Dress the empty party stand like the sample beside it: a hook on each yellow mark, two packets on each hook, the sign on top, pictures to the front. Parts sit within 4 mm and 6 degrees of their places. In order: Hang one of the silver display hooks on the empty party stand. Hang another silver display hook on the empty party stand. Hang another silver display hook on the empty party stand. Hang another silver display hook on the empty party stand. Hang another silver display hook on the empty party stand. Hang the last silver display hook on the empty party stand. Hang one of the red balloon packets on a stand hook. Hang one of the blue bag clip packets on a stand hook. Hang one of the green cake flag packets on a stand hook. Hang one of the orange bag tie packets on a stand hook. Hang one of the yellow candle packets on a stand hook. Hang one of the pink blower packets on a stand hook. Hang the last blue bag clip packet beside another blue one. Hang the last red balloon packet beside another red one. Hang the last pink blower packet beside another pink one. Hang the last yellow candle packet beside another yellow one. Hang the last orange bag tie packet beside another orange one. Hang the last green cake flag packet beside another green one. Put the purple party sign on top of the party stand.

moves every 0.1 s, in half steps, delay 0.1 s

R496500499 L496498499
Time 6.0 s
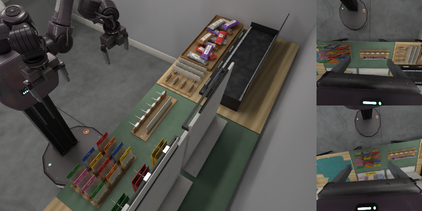C554 R406657384500600500561500579110e330602376 L454675449500600500561500579110e405611508

R501504494502494498500 L503496505499504496500
R510508488507486497500e501504482 L516494513496508489500e480498511
R526518476511470494500e505510460 L535490522492516478500e470506531
R541530464518456489500e518522428 L555482534488526465500
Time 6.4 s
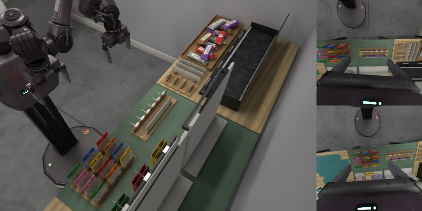C554 R409659382501600503554497584110e329602374 L457675452506600497565499576110e403611510

R554542455521448483500 L567478538485534457500
R564552448522446477500 L570476532486536451500
R564556444521448471500 L567474524489536447500
R561558441520450467500 L561470512489536447500
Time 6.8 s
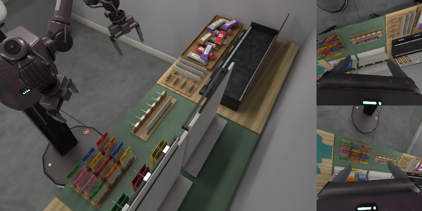C554 R420668374508598519521479596110e334609356 L470671458531593483578485561110e398620525

R555562440515454462500 L555468501491536446500
R553564440511458457500 L550466490493534444500e507578552
R551564438508462453500 L544462479496530442500
R550564435501464449500e488558441 L540460468498528441500
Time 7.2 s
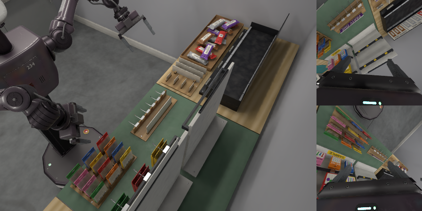C554 R435684359527588539474468591110e335622338 L485663458562569462578451538110e397637539

R542562434495466448500e484552453 L531460461500526441500
R537556435487470445500 L522458457504522442500
R531548438481472444500 L514460454506518444500
R526538444475474445500e479560458 L508462451507514448500
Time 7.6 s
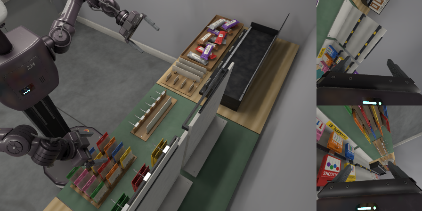C554 R445697345549576543442491581110e331634326 L492655449578537450555420524110e398648544

R523528449469476446500e478556464 L504468454508510453500
R518520452466478448500e476548472 L500476455512506455500
R515512458462480451500e479538480 L497480459511502459500
R515504462457484454500e480532484 L494486462512500464500
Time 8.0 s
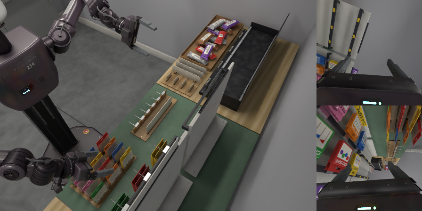C554 R450704333569561538433535566110e326645318 L494648438583512446524404515110e402651544

R512494468455486456500e480530486 L494492464514498468500
R511488473453486455500e482526489 L493498468513494472500
R508484475450488459500e484526489 L493506470514492476500
R508480479450490461500 L493510472516492478500
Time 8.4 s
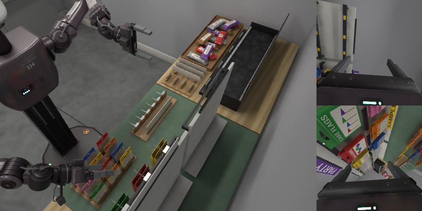C554 R454703327583548529444571543110e321651315 L493647432586499448503400506110e410653541

R507472481448492463500 L494516477517492483500
R504468487447496465500e487520494 L494522479517490485500
R502462490445498464500 L494528479518490487500
R502464490445500466500 L492534478520490489500
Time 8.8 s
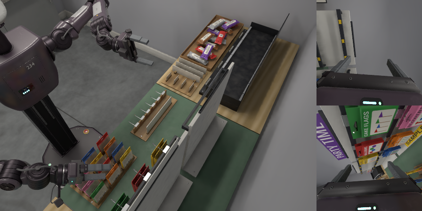C554 R456697323593532518466594506110e317656314 L492651426588493454488401493110e420659537

R501460494445502468500 L491540480521488494500
R497460493442506470500e494516497 L491546480523488496500
R495458495442510472500 L490550476525490496500
R492458497442514474500 L487554471529492499500
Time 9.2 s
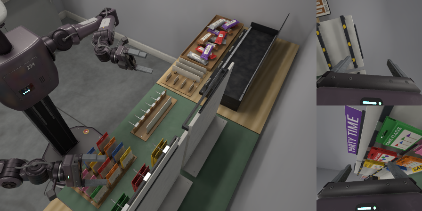C554 R456688320599511504492591460110e314658313 L491662420592496461484405473110e432679530

R489460496443518476500e505512497 L481558468530494501500
R485466495447520479500e503520494 L477562466530496501500
R481472493448526483500 L474564461532500501500
R475480490449534487500 L466574448538504502500
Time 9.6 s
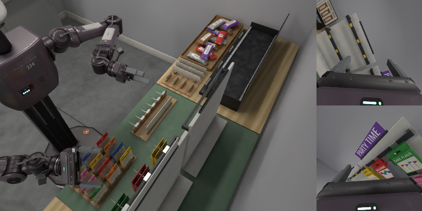C554 R454680319599492489497567426110e313661313 L488676412594504466486414451110e438685522

R472494487452538494500e515518496 L456586436542506503500
R465512480455544502500e519524497 L446586426545512500500
R457532476461548512500e525520498 L437586420549516496500
R449556475472548524500e520528499 L432582421553520489500
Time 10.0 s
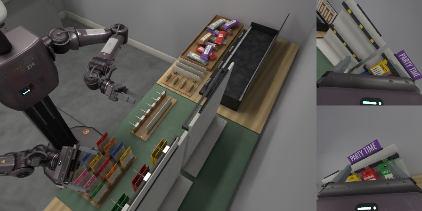C554 R447681315591483463471537412110e316664312 L477694397591517463482435426110e447688507

R445578476480546533500e522526502 L435578428556522483500
R440598482489542541500 L443570442554522479500
R441604490497536542500 L456560458549518476500
R447596499501526539500 L476544476541514475500
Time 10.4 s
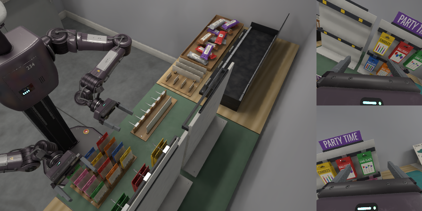C554 R437697310579497439440516422110e319669312 L465709383588521457464469412110e453688486

R459574505503516531500 L490532488532510481500
R471550505504510521500 L496518497520506487500
R483528505502506513500 L498508502512502492500
R491510505501502504500
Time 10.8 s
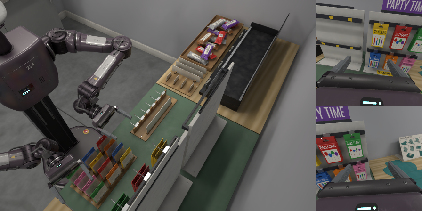C554 R427714310567516428427501432110e319673312 L462717379587517455454499411110e454684477

hold
hold
hold
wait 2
R497498506 L495498503
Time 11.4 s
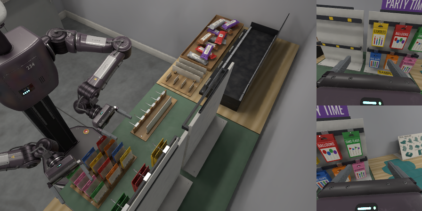C554 R427715310567517427426500432110e318674312 L462717379588517455454500411110e454685476

hold
R497498506
hold
L498498502
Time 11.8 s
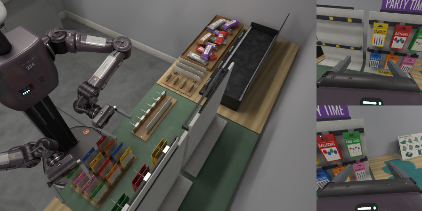C554 R427715311567517427426500432110e319673312 L462717379588517455454500411110e454685476

hold
B500503500
B499510499
B498519497
B498526496
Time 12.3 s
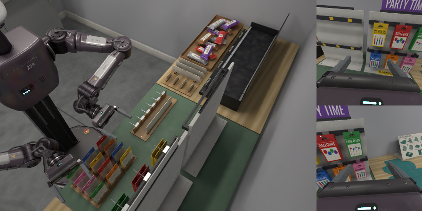C554 R427715311567517428426501432110e320673313 L462717380588517455454501411110e455685478

B497533496
B497540496
B496546495
B496551494
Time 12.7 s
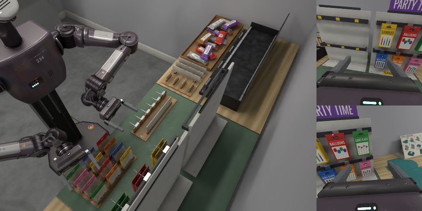C554 R434715323566517427426500433110e326673326 L470717391587517454453500412110e463685488

B496555493
B496559492
B495562492
B495564492
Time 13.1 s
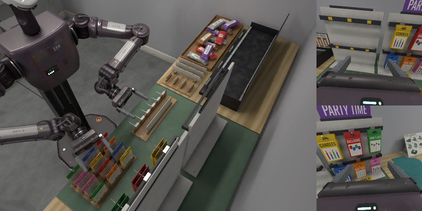C554 R443715339564517425424500435110e337673346 L480717406586517452451500413110e478685506

B495565492
B495566492
B495565492
B495563492
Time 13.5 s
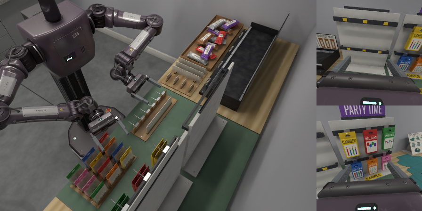C554 R456715360562517424423500437110e350673371 L495717426585517450449500414110e496685526

B495560493
B495557493
B496553493
B496548494
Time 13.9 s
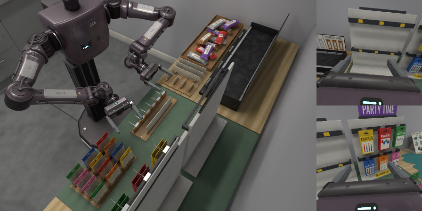C554 R472715383560517422421500439110e364673393 L512717448584517448447500415110e513685546

B497543495
B497536496
B498529496
B498522497
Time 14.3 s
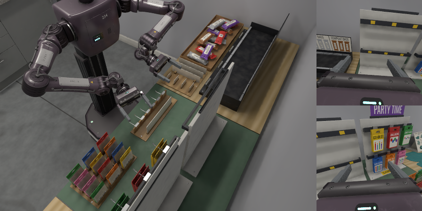C554 R482715398559517421420500440110e374673409 L524717462583517446446500416110e525685559

B499514498
B499506499
hold
hold
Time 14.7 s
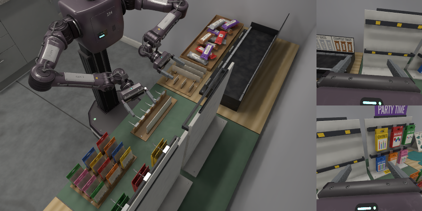C554 R485715402558517421420500441110e377673414 L527717467582517446445500417110e530685563

hold
hold
hold
R490502521500500500460 L486500512500500500460
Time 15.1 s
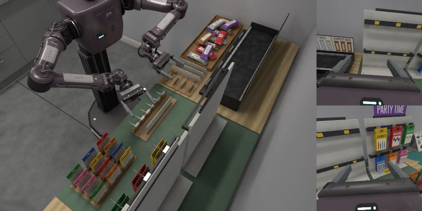C554 R484715402558517421419500441110e377673414 L527717466582517446445500417110e529685563

R477512539502500502460 L466506521502500502460
R466534565510494514460 L442524533505500509460
R463554585518490523460 L428542540509500516500
R470556568519490521460 L442544531510500514460
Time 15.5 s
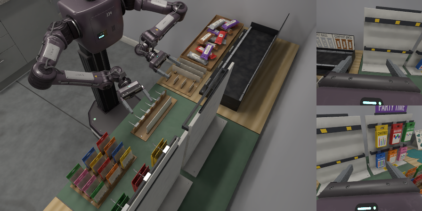C554 R482717408559520422420499440100e379671415 L522719469582519446445500416104e528692566

R487546542515490517460 L465540516508500512460
R493544529514490515460 L478540508508500512460
R493544529512490514468 L482540511508500512464
R494542534512492514500 L480538513506500511500
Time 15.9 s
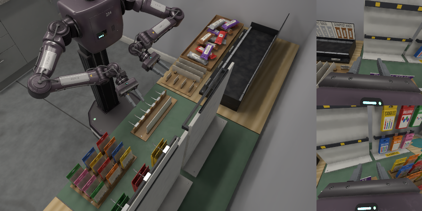C554 R477730421560541431426496433035e367692417 L510730475579534448445501416039e525702568

R495562544516488515500 L475558516509500516500
R496594558520480516500e468580547 L471590517513500520500
R499610565517478509500e487544528 L469608515513500520500
R503606563510480502500e510520510 L473610514511500518500
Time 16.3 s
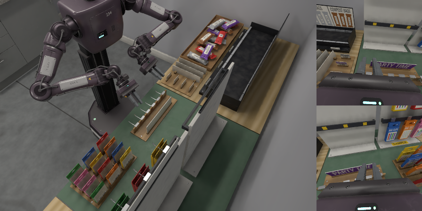C554 R476745431561556444434495425018e359710426 L505744478574547451445500416018e522708569

R504598558505484497500e526518504 L478600512508500514500
R502582549501488496500 L482586509505500507500
R499562538 L489564506
R502540523498498498500 L495540503
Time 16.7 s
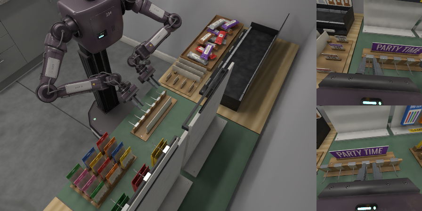C554 R477767443567558455444499417018e364715428 L500767480569557455445500416018e522709563

R502522513 L498520502
L500506502500500502500
L500500502
hold
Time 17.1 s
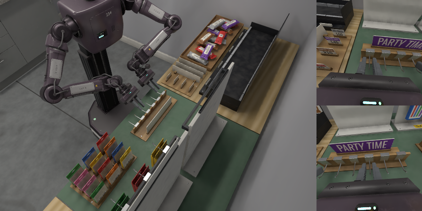C554 R477773445568557455445499416018e367718430 L500773480569557455445500416018e522707559

hold
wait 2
R500498500 L500498500
hold
hold
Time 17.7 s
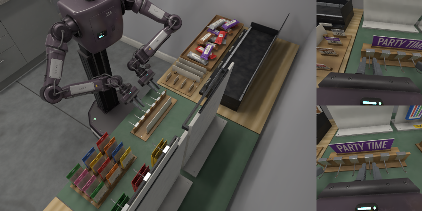C554 R477773445568557455445499416018e367718430 L500773480568557455445500416018e522707559

R498500502
hold
R500502502 L500502500
R509514497 L507514495
R515526493 L516526491
R516528489 L518528489
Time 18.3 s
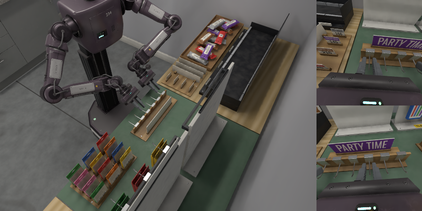C554 R478774445568557455445499416018e367718430 L500774479568557455445500416018e522707558

R514524490 L514524490
R509516495 L507516493
R504508501500500500482 L504508499500500500482
R502502500
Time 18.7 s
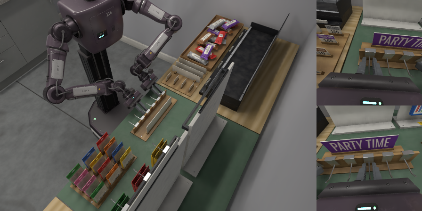C554 R481780442568557455445499416018e369720431 L504780477569557455445500416018e522704552

R500500502 L500500502
hold
hold
hold
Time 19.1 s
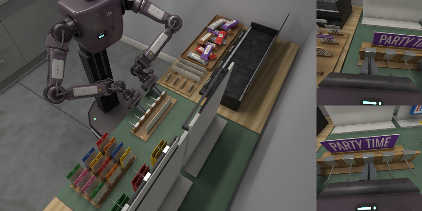C554 R482780442568557455445500416003e370720431 L504780477568557455445500417003e522703552

R500498502
R498492502 L498492502
R498482502 L498482502
R500466502 L498468502
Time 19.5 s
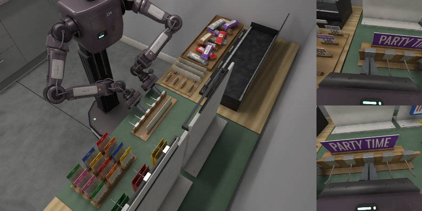C554 R482779442568558455445500416003e369720431 L504779476568557455445500417002e522704552

R502452498 L502456498500500500500
R513434484 L518452489
R528420466 L537454474
R539410452502498500500 L552454458
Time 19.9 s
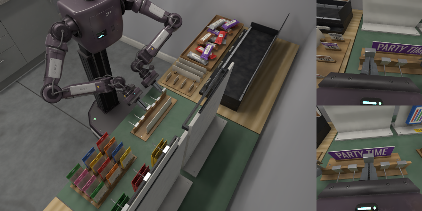C554 R484767440568557455445499416003e367717429 L506770475568558455445500416002e523706559

R544400443 L557452453
R543396440 L559452453500500500500
R543394440500500502500 L558452455500500502500
R543396438 L560452456
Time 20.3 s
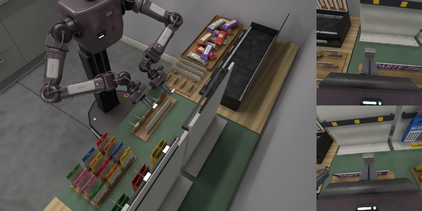C554 R494745427569558456446500416003e368717429 L520760464568558455445500416002e523706562

R547398437 L563454454
R550400435500500502500e604502508 L563456452502500500500e501490480
R550400434502500502500 L563458452
R552404434 L562460456500500502500
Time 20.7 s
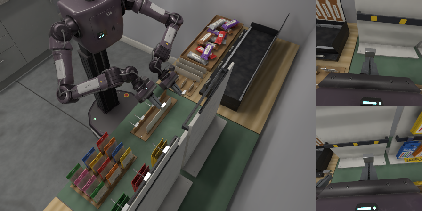C554 R503726414568559456445500416003e386721432 L532751454568559456445500416002e523704559

R552406432500500502500 L564458456
R554408432 L564462456
R554410434 L564464456500500500500
R547420439 L555468461
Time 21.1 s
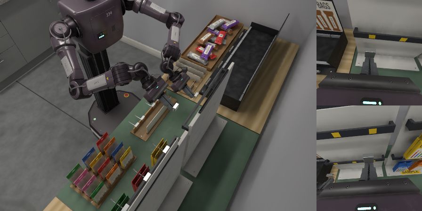C554 R518703396567560457445500416003e406708429 L549742442567560456445500416002e524699552

R539436450 L544474467
R528458466 L530482479
R516474480 L516488489
R505488493 L507494495
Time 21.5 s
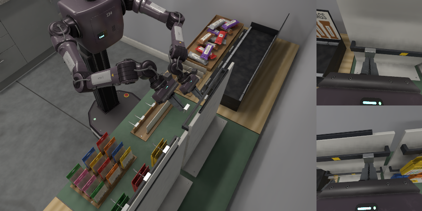C554 R526692387567560457446500416003e416693428 L558738436567560456445500416002e524694546

hold
R498500502
L497498504
hold
hold
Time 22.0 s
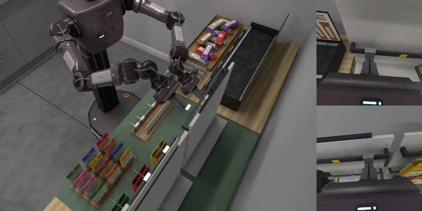C554 R527690385567560456445500416003e416692428 L559738435567560456445500417002e523694546

hold
R495498503
hold
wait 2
R511498494500500502500 L512498492499502504500
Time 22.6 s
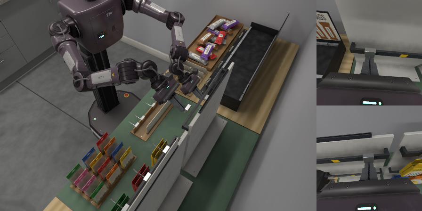C554 R527690385567560456445500416003e416692427 L559738435567560456445500416002e524694546

R523496486499500504500 L523496482
R520498489 L519496483
R509500493 L508500491498500502500
R500504500 L502504500
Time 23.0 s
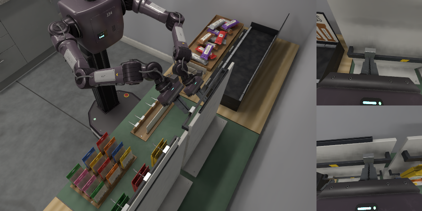C554 R531691383566561456445499416003e419688428 L563738432565561455444499417002e523693543

R500512500e503512505 L502512500
R500524502 L502522500500500498500
R500526502498500498500 L500526500498500498500
R498520502497500495500 L502520502498500498500
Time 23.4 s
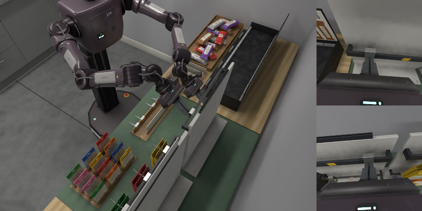C554 R531694383566561456445499416003e419690429 L563741432566560455445498417002e523694543

R497514504 L499516504498500498500
hold
hold
hold
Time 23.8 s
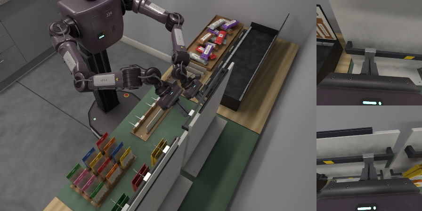C554 R531696383567559455445499416003e416694428 L563744432567559454445498417002e523695544

R498500502500500500515 L500500502500500500515
hold
hold
hold
hold
